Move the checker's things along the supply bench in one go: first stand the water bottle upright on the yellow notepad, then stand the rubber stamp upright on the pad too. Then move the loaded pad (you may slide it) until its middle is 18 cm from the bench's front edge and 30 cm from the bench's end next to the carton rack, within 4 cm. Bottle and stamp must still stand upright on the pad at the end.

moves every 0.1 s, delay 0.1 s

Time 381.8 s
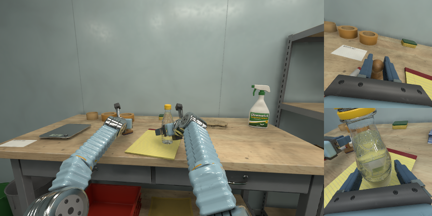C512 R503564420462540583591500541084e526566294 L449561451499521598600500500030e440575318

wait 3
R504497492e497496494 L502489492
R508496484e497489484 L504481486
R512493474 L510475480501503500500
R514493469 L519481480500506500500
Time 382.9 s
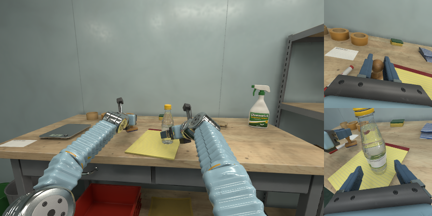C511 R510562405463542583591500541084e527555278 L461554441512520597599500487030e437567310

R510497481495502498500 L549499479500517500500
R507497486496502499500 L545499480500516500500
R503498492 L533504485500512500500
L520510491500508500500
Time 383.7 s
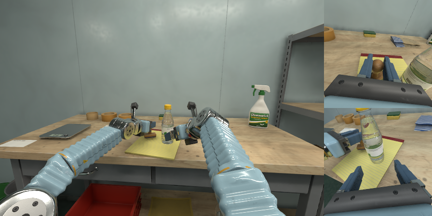C511 R514561397467550580592500538084e527553272 L485559431540521589591501459030e432566306

hold
hold
L500499499500500500526
hold
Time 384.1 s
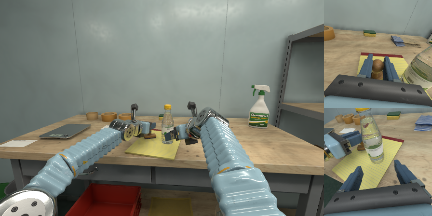C511 R514561397467550580592500538084e527553272 L485559431540521589591501459030e431566306

hold
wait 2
L501498499
hold
hold
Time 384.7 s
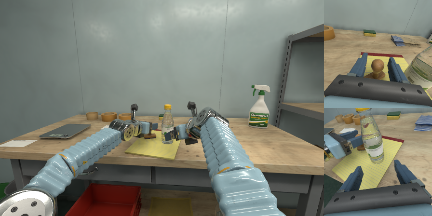C511 R514561397467550580592500538084e527553272 L485560431540521589591501459056e431566306

L496496489
R499499499499500500460 L491495478
R490500496497500501460 L484492467
R480501495494501503460 L481491464499500500538
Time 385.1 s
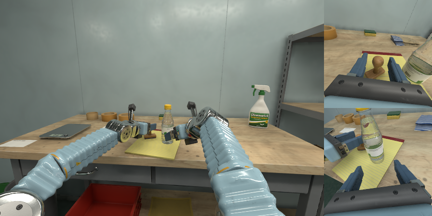C511 R514561397467550580592501538076e527553273 L483559425540520589591501459056e429563302

R472502494492502505460 L474489465496497501500
R468503494490503506460 L470488468493494502500
R467503493489502506466 L463486469490492503500
R468504494489502506500 L457483469488490503500
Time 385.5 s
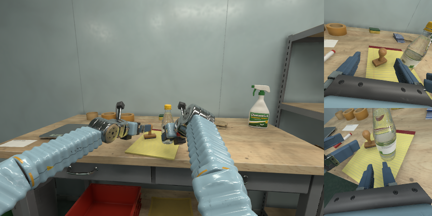C511 R502563395465557574593511535018e522556275 L472555412535526590593500464094e423557288

R473506499492502505500 L454483469487489503500
R479509505495501503500 L454482469487489504500
R486512511497500502500 L457483470488490504500
R491514515499500501500 L461484472489491503500
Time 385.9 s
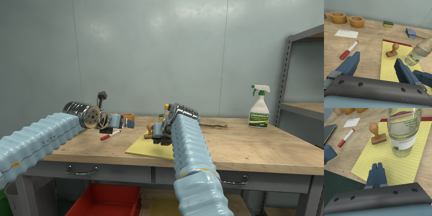C511 R492566396464563569593520531002e518560281 L453549400520543588598499478094e422553277

R495513513e494510512 L469488478491493502500
R497511508e493507507 L476490483493495502500
R500508503 L488494491
R501508500 L496497496499498501500
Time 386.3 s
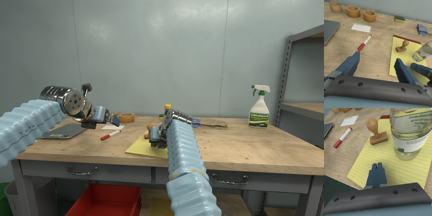C511 R489572400463563568593521531002e516564286 L441545392512553584599500487094e422552273

R501505499
hold
hold
hold
hold
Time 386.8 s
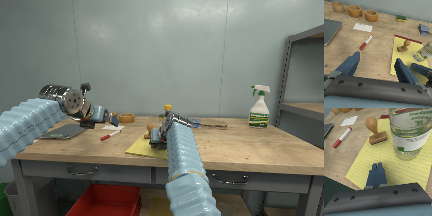C511 R489573401463562569593520531002e516564285 L441545392510553584599500488094e423551273

hold
L501498500
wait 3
R508504498
R517505498499501500500
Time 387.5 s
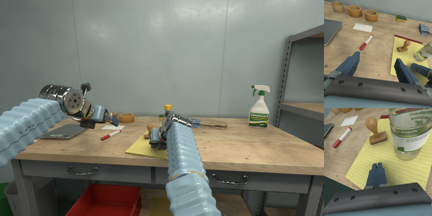C511 R489573401463562569593520531002e516564285 L441545392510553584599500488094e423552274

R530505498498503500500
R536505499498504500500
R540505500498504499500
R543505499499504499500
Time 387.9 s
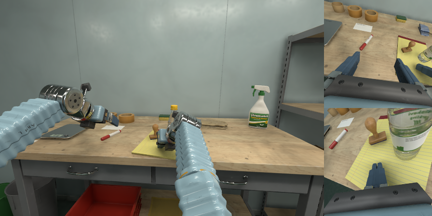C511 R498573400464562570593521529001e519561283 L441545392510553584599500488094e423552274

R546505499499504499500
R547505499498504499500
R547505499498505499500e512497501
R547505499498505499500e511498502
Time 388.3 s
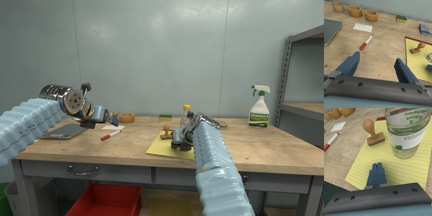C511 R514573400467561572594521525001e525557281 L441545392510553584599500488094e423552274

R544505499498504499500
R542505499498504499500
R542504498499504499500
R545504498499505500500
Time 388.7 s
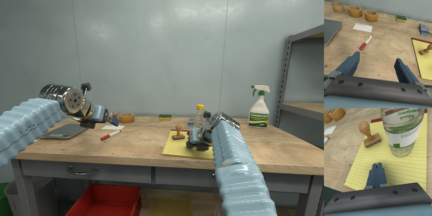C511 R530573399471562573596521520001e530556281 L441545392510553584599500488094e423552274

R546505498498505500500 L502498499
R544505499498504500500
R542505499498504499500
R542504499499504499500
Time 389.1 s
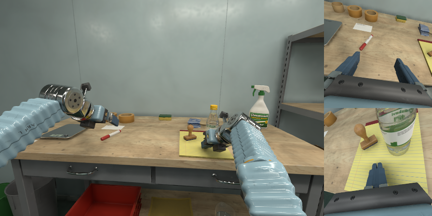C511 R547573399475562574597521515001e537554281 L441545392510553584599500488094e422552274

R545504498499505499500e513501507
R546504498499505500500e514502508
R544505498498504500500e515503509
R542505498498504500500e517503509
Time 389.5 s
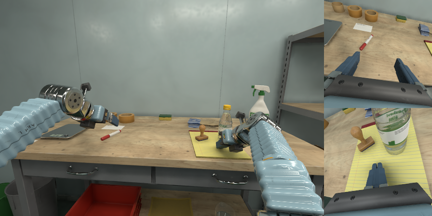C511 R563573398479562576597521510002e543554283 L441545392510553584599500488094e422552274

R542504498499504500500e517504509
R544504498499504500500
R546504498499504499500
R546505498498504499500
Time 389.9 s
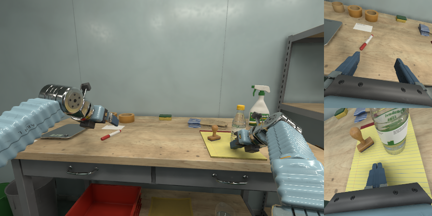C511 R578573398482562577598521506001e550555285 L441545392510553584599500488094e423552274

R541505498498504500500
R540504499499504500500
R535504499499504500500
R531504498
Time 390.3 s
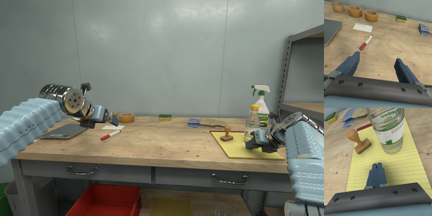C511 R594573397486562577598521501001e558558289 L441545392510553584599500488094e423552274

R526505498499503500500
R519505499
R513505499
hold
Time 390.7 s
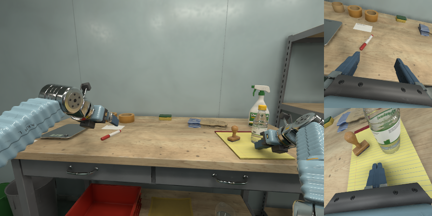C511 R603573397487562578598521499001e563560291 L441544392510553584599500488094e423552274

hold
R506494497
R506484493498501499500
R505475485499499497500
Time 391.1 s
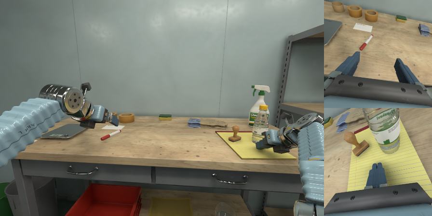C511 R604573397488562577598521498002e564560291 L441545392510553584599500488094e423552274

R504473474501497495540
R505473462502494492540e498483475
R506475455501492491540e497481468
R506475456501492490540e501484470
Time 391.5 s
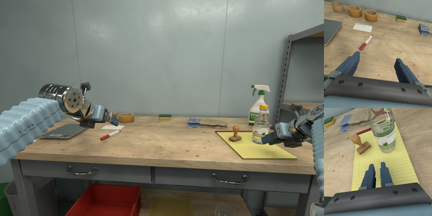C511 R606563387489563577599515502025e565557285 L441544392510553584599500488094e422552273

R506475461501492491540
R504479471501494493540
R503483479501496495500
R502491488500498497500
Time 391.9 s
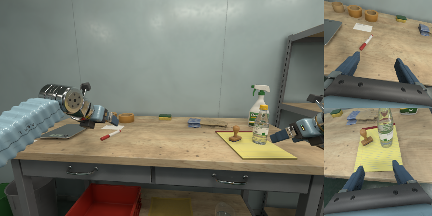C511 R608554372488563577599503513082e566552274 L441544392510553584599500488094e422552274

hold
R500499499
hold
hold
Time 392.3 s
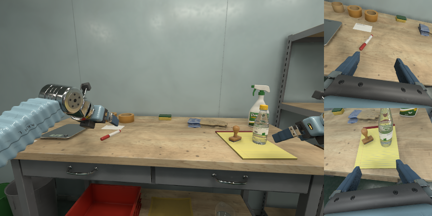C511 R609552369489563577599500514093e566551272 L441545392510553584599500488094e422552274

hold
hold
hold
hold
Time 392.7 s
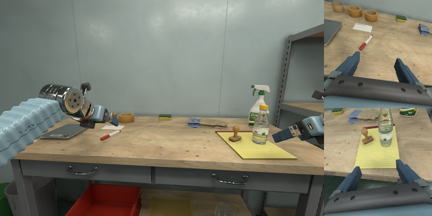C511 R609552370489563577599500514093e566551273 L441545392510553584599500488094e422552274

hold
hold
hold
hold
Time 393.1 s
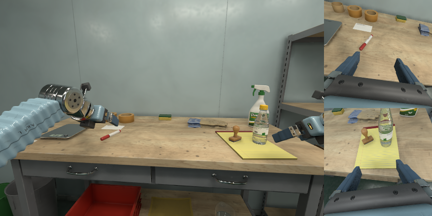C511 R609552370489563577599500514093e566551273 L441545392510553584599500488094e422552274

done
